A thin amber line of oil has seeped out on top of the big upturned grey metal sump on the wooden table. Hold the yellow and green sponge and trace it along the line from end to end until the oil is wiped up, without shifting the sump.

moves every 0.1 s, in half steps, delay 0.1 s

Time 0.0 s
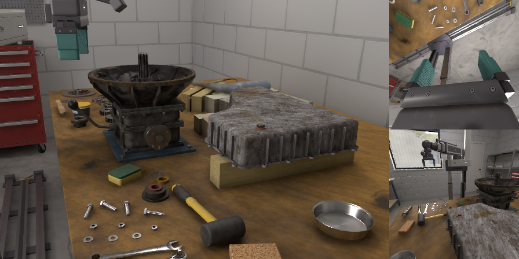C518 R435525444500600500512500401094e414476458

hold
R503500519500494500500
R510500548500486500500
R513500580500478500500
R516500602500472500500
R516500613500470500500
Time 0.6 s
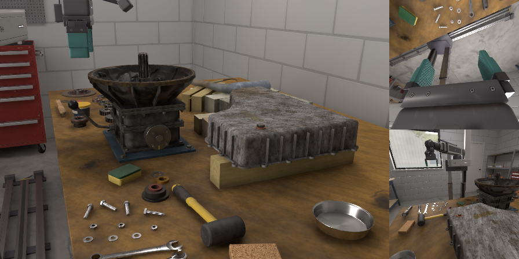C518 R437525457500600500524500403094e415476469

R516500616502470499500
R515500614502470499500
R511500617502468499500
R510500615500468500500
R508500616503468501500
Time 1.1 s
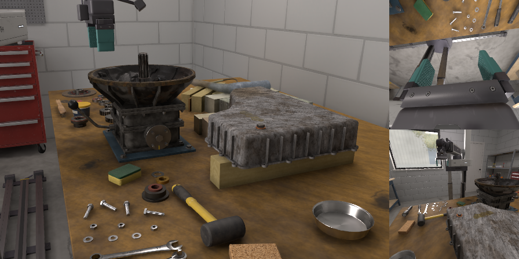C518 R440525488500600499551499414094e416476492

R507500617503468501500
R505500618503468501500
R504500617502468499500
R504500617502468499500
R500500607502470499500
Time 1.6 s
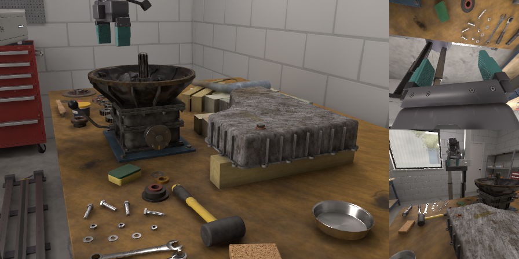C518 R441525513500600499570499429094e416476513

R496500589501476502500
R496500560503484501500
R497500528
R500500507502498499500
hold
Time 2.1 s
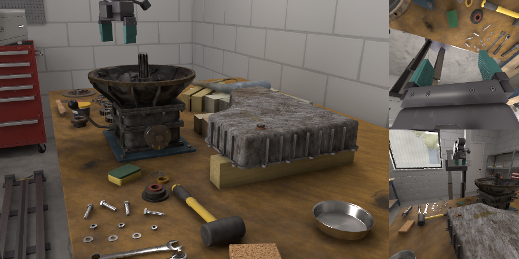C518 R441525526500600500578500438094e416476523

hold
hold
R500504500
R500510500e500510500
R500520500e500520500
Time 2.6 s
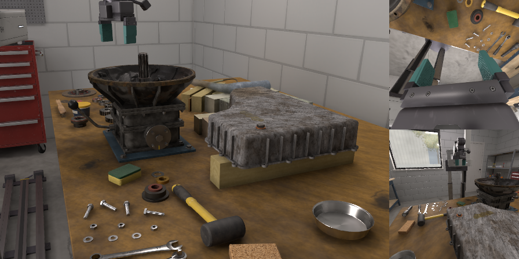C518 R441525526500600500578500438094e416477523

R500528500e500528500
R500536500e500536500
R500542500e500542500
R500550500e500546500
R500556500e500550500
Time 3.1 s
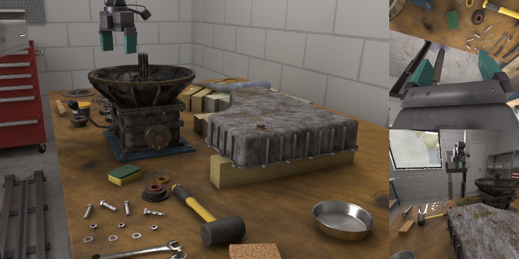C518 R441534526500600500578500438094e416485523

R500564500e500550500
R500562500e500550500
R500562500e500550500
R500564500e500550500
R500562500e500548500
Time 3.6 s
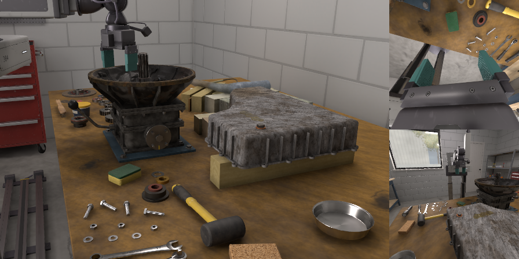C518 R441547526500600500578500438094e416498523

R500564500e500550500
R500564500e500550500
R500564500e500550500
R500564500e500550500
R500564500e500548500
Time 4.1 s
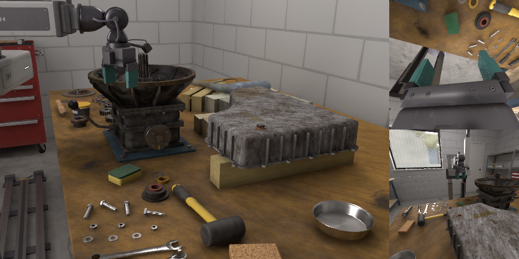C518 R441559526500600500578500438094e416511523

R500564500e500550500
R500562500e500550500
R500562500e500550500
R500564500e500550500
R500564500e500550500
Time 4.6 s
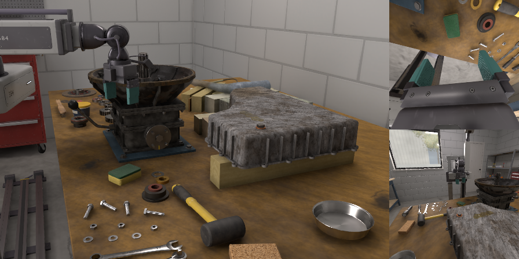C518 R441572526500600500578500438094e416523523

R500564500e500548500
R500564500e500550500
R500564500e500550500
R500562500e500550500
R500562500e500550500
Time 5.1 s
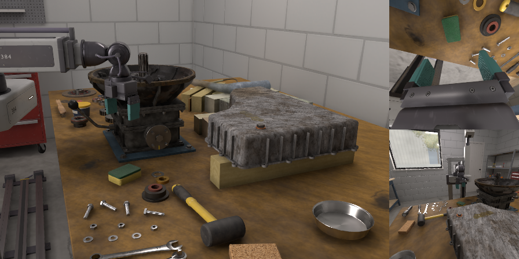C518 R441584526500600500578500438094e416536523

R500564500e500550500
R500564500e500550500
R500564500e500550500
R500562500e500550500
R500564500e500550500
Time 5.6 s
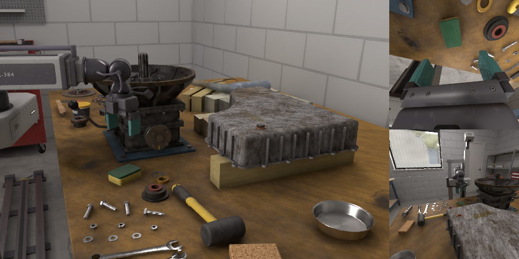C518 R441597526500600500578500438094e416548523

R500562500e500550500
R500562500e500550500
R500560500e500548500
R500558500e500550500
R500552500e500550500
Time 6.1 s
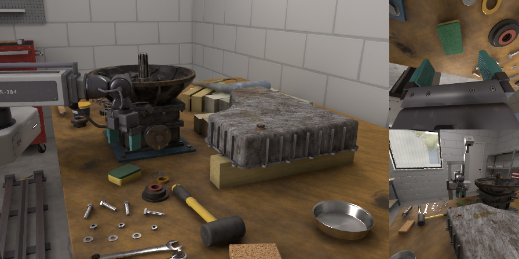C518 R441611526500600500578500438094e416561523

R500542500e500542500
R500530500e500530500
R500516500e500516500
hold
hold
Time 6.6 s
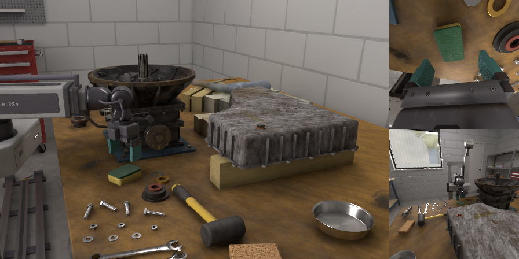C518 R441616526500600500578500438094e416567523

hold
R500502500
R500512500e500512500
R500528500e500528500
R500546500e500542500
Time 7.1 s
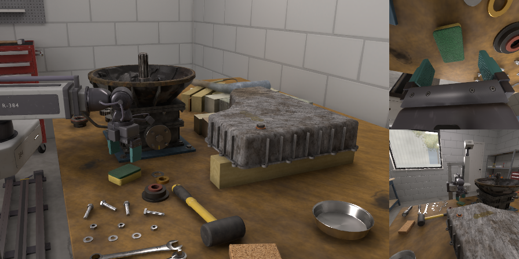C518 R441618526500600500578500438094e416569523

R500560500e500550500
R500564500e500552500
R500562500e502550499
R500562500e502548499
R500558500e500550500
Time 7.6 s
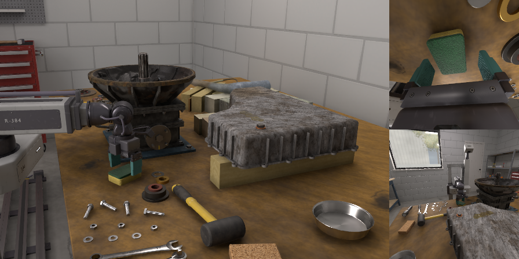C518 R441631526500600500578500438094e416582523

R500544500e500544500
hold
hold
R500498500
hold
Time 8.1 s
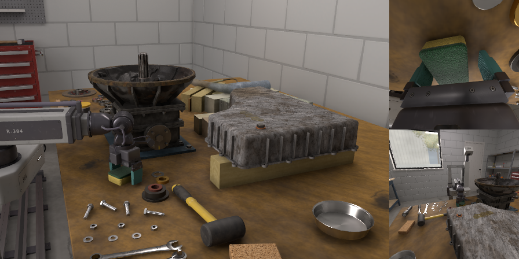C518 R441636526500600500578500438094e416587523

hold
R500500500500500500460
R500500500500500500460
R500500500500500500460
hold
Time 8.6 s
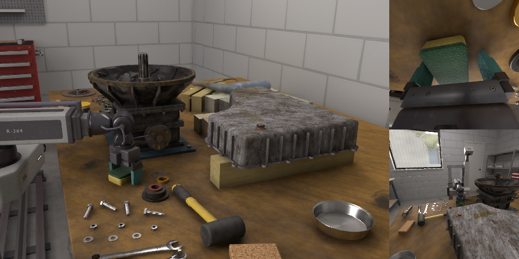C518 R441636526500600500578500438085e416587523

R500500500500500500460
R500500500500500500467
hold
hold
hold
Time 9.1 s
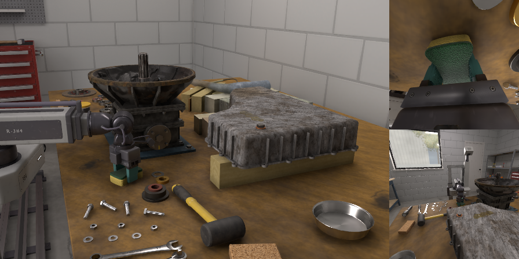C518 R441636526500600500578500438046e416587523

hold
hold
R500500500500500500496
hold
hold
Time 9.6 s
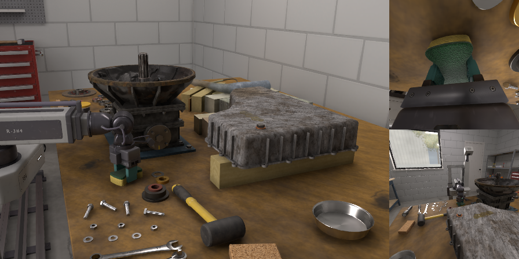C518 R441636526500600500578500438044e416587523

hold
R500494500
R500484500e502484499
R500472500e502472499
R500460500e502462499
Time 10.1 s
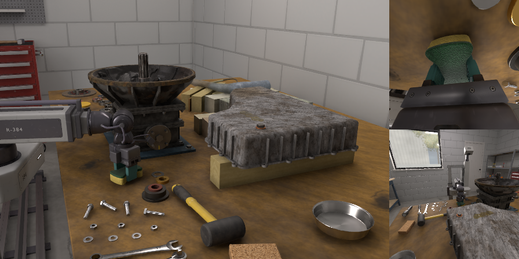C518 R441633526500600500578500438044e416585523

R500450500e502454499
R500440500e502450499
R500436500e502450499
R500436500e502450499
R500438500e502450499
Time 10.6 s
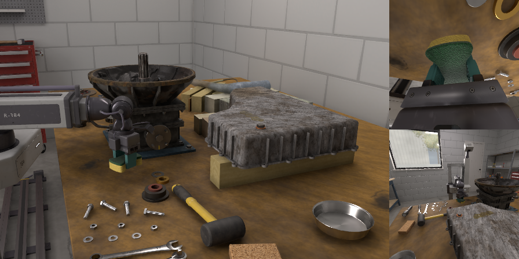C518 R441622526500600500578500438044e416573523

R500438500e502450499
R500436500e502450499
R500436500e502452499
R500438500e502450499
R500438500e501450502
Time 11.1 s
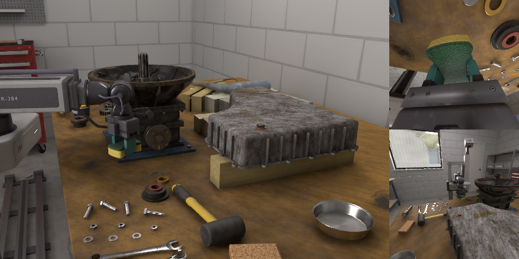C518 R441608526500600500578500438044e416560523

R500436500e501450502
R500438500e503450501
R500436500e502450499
R500436500e502450499
R500436500e502450499
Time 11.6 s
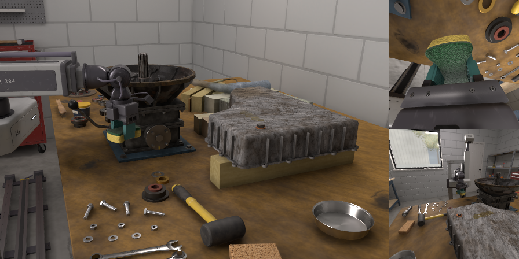C518 R441597526500600500578500438044e416548523

R500438500e502450499
R500438500e501450502
R500442500e501452502
R500448500e501450502
R500460500e502460499
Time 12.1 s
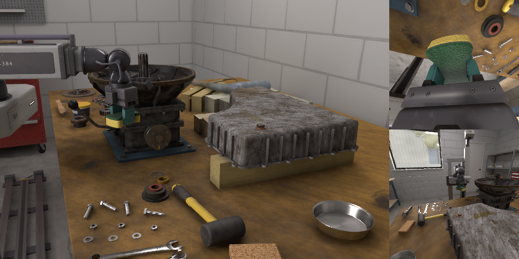C518 R441584526500600500578500438044e416535523

R500478500e502478499
hold
hold
R529500505500504500500
R563500509500508500500
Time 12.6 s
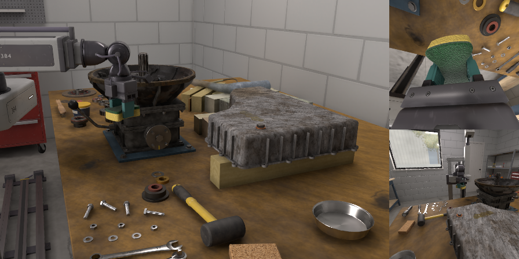C518 R442581526500600500578500437044e417533523

R594500516500510500500
R606502517500512500500
R612500518500514500500
R613500520500514500500
R613500520500514500500
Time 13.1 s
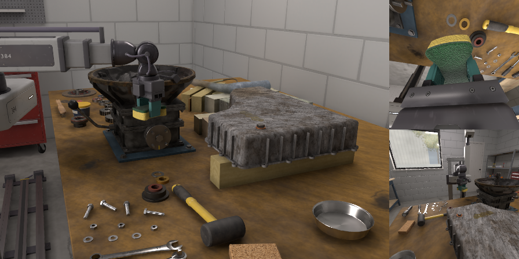C518 R470581531500600500570500428044e443532527

R612500518500514500500
R614500517499514498500
R612500518501514497500
R612500518502514499500
R612500518500514500500
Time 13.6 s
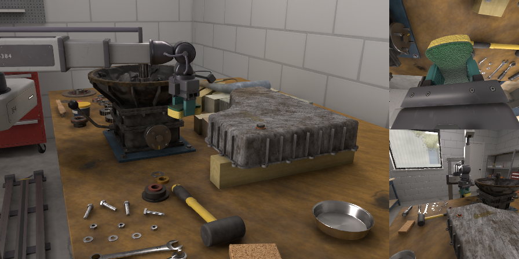C518 R497581535500600500561500421044e469533531

R615500519500514500500
R610500519499512498500
R610500519501512497500
R612500518502514499500
R615500519500514500500
